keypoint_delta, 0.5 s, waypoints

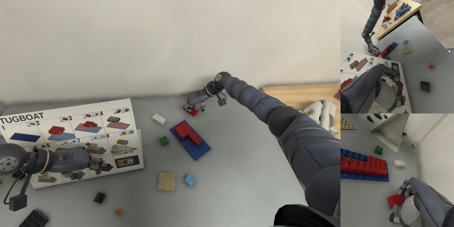R 121 651 511, 0 100 1, -100 0 -2, 15, tips 17 25 107, 18 67 108, 6 43 70, -10 41 62, -21 40 56. L -277 553 169, 0 100 0, -92 0 -39, 43, tips 15 -17 124, 24 -75 125, 6 -76 126, -10 -40 66, -21 -39 60. Base. Camera 666, 0 79 61, 100 0 0

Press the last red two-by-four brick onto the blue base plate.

R497468485487500499516501500t501504499i501495498m500500499r500500500l500500500 L500500500504500502496500499t500500500m500500500r500500500l500500500 B500500500
